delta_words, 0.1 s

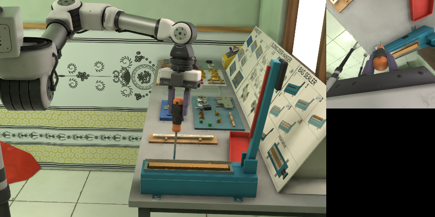R 49 414 1070, -5 99 -16, 94 0 -33, 31. Base. Camera 1423, 0 36 93, 100 -1 0

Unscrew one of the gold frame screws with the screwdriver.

R up 38 near 1 tipaway 0 close 10 B500500500
